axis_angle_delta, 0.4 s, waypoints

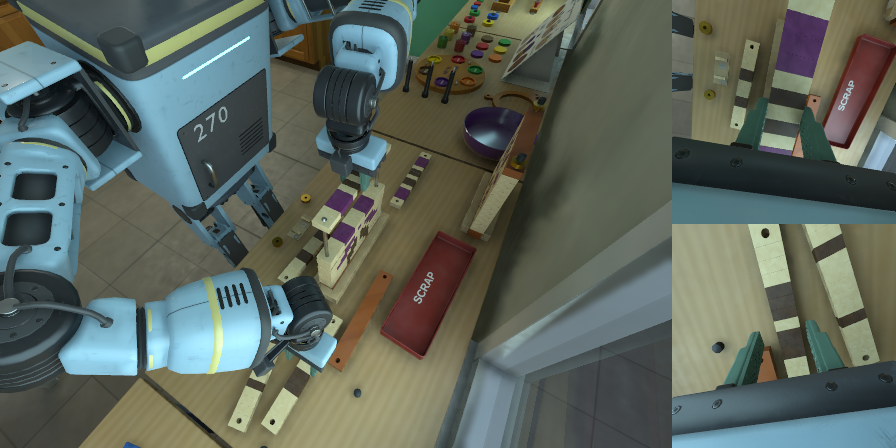R 463 -304 81, 0 -20 -98, -100 1 0, 48. L 405 2 290, -1 21 -98, 100 0 -1, 35. Base. Camera 600 -377 733, -31 49 -81, 86 51 -2

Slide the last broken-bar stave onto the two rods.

right position: 0.0 0.0 0.0
left position: 0.0 0.0 -5.8; rotation: 0.96 -0.26 -0.05 0.2; gripper: 2.6
base: 0.0 0.0 0.0
